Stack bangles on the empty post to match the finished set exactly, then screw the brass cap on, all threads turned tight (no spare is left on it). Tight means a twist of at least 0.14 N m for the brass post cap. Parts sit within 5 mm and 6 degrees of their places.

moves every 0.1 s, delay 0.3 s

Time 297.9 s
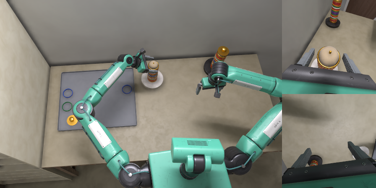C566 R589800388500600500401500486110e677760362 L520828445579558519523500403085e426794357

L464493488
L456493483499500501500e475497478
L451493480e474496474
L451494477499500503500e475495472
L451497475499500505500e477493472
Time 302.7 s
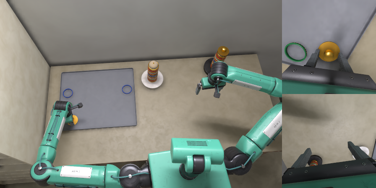C566 R589800388500600500401500486110e677760362 L389871372500600500525500403056e387794282

hold
hold
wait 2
L502491500
L503481501
L508469504
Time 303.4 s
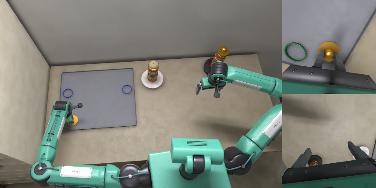C566 R589800388500600500401500486110e677760362 L389872372500600500525500403029e387794282

L515460507
L524456513
L530457517500499500500
L536459520e503488526
L539461521500499500500e504486530
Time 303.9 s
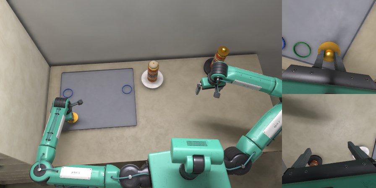C566 R589800388500600500401500486110e677760362 L395855375500600500525500403029e387792283

L541464522500499500500e505487532
L542468523e507486534
L543470524500499499500
L544471525
L545473525500499500500
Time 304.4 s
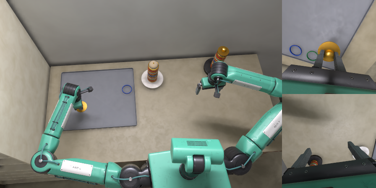C566 R589800388500600500401500486110e677760362 L413838386499600500527500404029e389785298

L545475525500498500500
L546476525e520483542
L546477526501499500500e522481540
L547478526501499500500e525484541
L547480526e527486540
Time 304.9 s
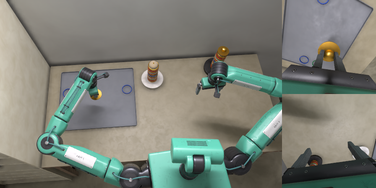C566 R589800389500600500401500486110e677760362 L439823401500600499530499405029e397777319

L546483526500499500500e530486539
L547484526
L548486526501499500500
L549487527501499500500
L548490527501499500500e541491535
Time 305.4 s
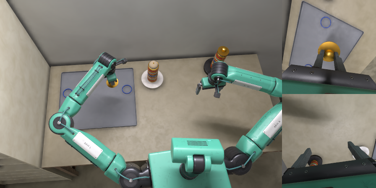C566 R589800389500600500401500486110e677760362 L462814414500600499531499405029e413769340

L549492528501499500500e544492534
L549495528e546495532
L548498527e547498530
L543501524501499500500
L538503522
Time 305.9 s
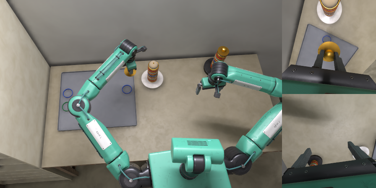C566 R589800389500600500401500486110e677760362 L491809431500600500533500406029e435764358

L529505516
L518504510
L507501504
hold
hold
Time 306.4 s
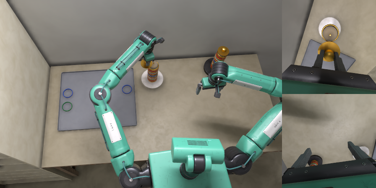C566 R589800389500600500401500486110e677760362 L509811441500600500534500406029e453766368

hold
hold
hold
L499499498
L498500497
hold
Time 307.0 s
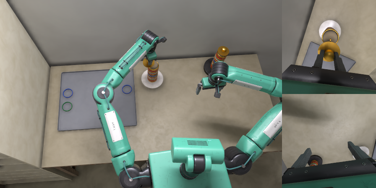C566 R589800389500600500401500486110e677760362 L510811442500600500534500406029e454766368

L498499498
hold
hold
L506499502
L513501505
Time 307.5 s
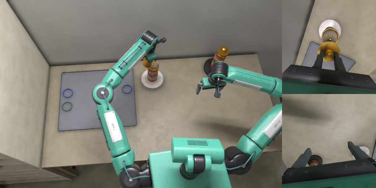C566 R589800389500600500401500486110e677760362 L509811441500600500534500406029e453766368

L518505506
L518508507e522503508
L512510505
L504511501
L499510499
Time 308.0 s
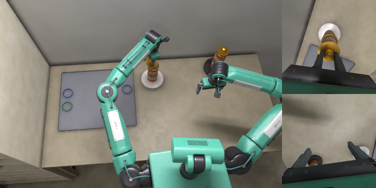C566 R589800389500600500401500486110e677760362 L517814445500600500534500406029e460767370

L498507498
L499503499
hold
hold
hold
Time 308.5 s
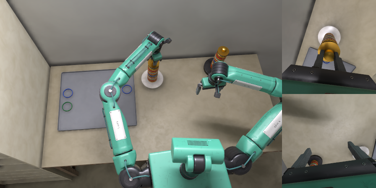C566 R589800388500600500401500486110e677760362 L517818445500600500534500406029e461769371

L499503499500512500504
L499503499500525500500
L499503499500539501500
L499503499500549501500e502505502
L499503499500554500500
L499502499500556500500
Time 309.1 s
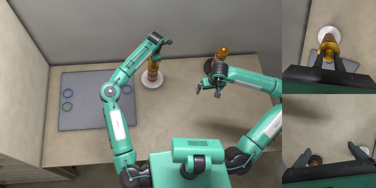C566 R589800388500600500401500486110e677760362 L517818445500600500510500400029e461770371

L499502499500556501500e502506502
L499502499500555501500
L499502499499555500500e503506502
L499502499499555500500
L499502498500556501500e502505502
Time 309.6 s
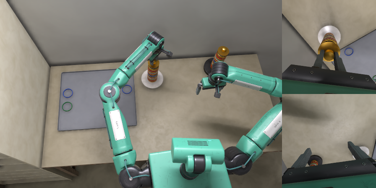C566 R589800388500600500401500486110e677760362 L517818445500600501422500438029e461772372

L499502499500556501500
L500502499500556501500e504503502
L500502499500555500500
L500502498500556500500
L500502498500556501500e502504501
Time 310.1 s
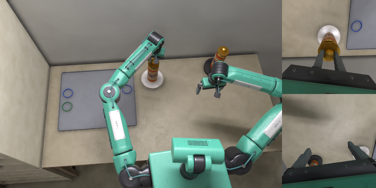C566 R589800388500600500401500486110e677760362 L517818445500600500410500543029e461774372

L500502498500556501500
L500502498500555500500
L500502498500555500500e502504502
L500502498500556500500
L500502498500555501500
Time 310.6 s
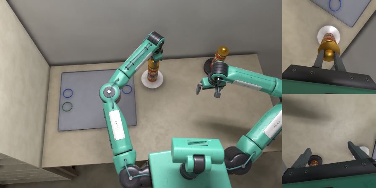C566 R589800388500600500401500486110e677760362 L517818445500600500489500599029e461775372

L500502498500555501500e503504502
L500502498499556500500
L500501498499556500500e502504501
L500501498500556500500
L500501498500554500500e503502502
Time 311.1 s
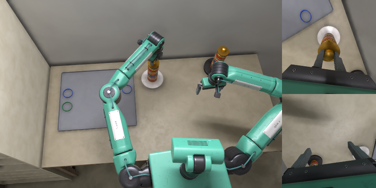C566 R589800388500600500401500486110e677760362 L517818445500600500578500562029e461776373

L500501498500545500500
L500501498500533500500
L500501498500518500500
hold
hold
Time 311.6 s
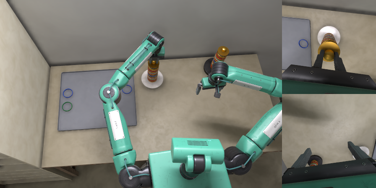C566 R589800389500600500401500486110e677760362 L517818445500600501598500481029e461777373

L500501498499501500517
hold
hold
hold
L499499499501498500500
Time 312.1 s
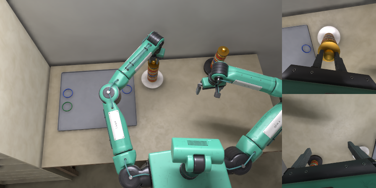C566 R589800389500600500401500486110e677760362 L518818445500600500597500476046e461778373

L499499499501486500500
L499499499500471500500e503499501
L499499498500457500500
L499499498500449500500e502499500
L499500499500445500500
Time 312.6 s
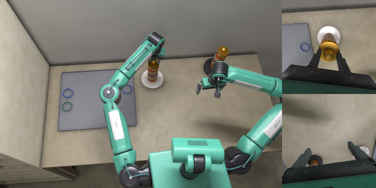C566 R589800389500600500401500486110e677760362 L518818445500600500600500497046e461777373

L499499499500444500500e503498500
L499499498500445499500
L499498498500444499500
L499499499500444500500e503499500
L499499499500444500500
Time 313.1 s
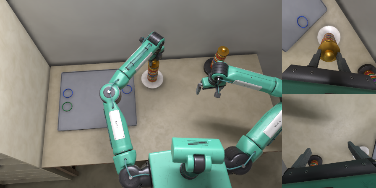C566 R589800389500600500401500486110e677760362 L518818445500600500557500582046e461776373

L499498499500444500500e503496500
L499499498500444500500
L499498498500444500500
L499499499500444499500e502498500
L499499499501444499500
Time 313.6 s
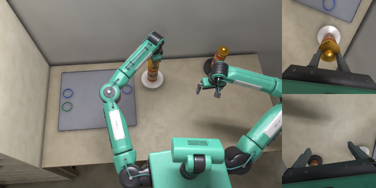C566 R589800389500600500401500486110e677760362 L518818445500600500458500591046e461775372

L499499499501445500500
L499499498500444500500e503498500
L499499498500444499500
L499498499500444499500
L499499499500444499500e504497501
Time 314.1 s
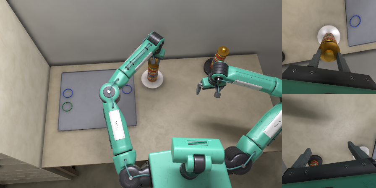C566 R589800389500600500401500486110e677760362 L517818445499600500401499510046e461773372

L500499499500444500500
L499498498500445500500
L499499498500445499500e502497500
L499499499501446499500
L499499499501453500500
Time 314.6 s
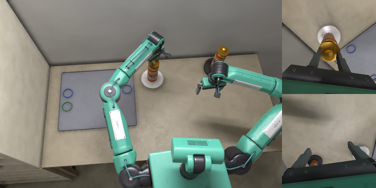C566 R589800389500600500401500486110e677760362 L518818445499600500441499419046e461772372

L499499498500463500500
L499499498500479500500
hold
hold
L499499499500500500477
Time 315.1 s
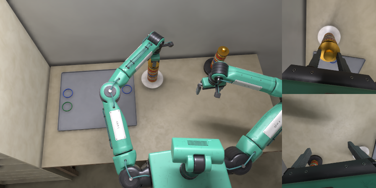C566 R589800389500600500401500486110e677760362 L518818445500600500512500401046e461770371

hold
hold
hold
L499499498500503500500
L499499498500514500500e502500501
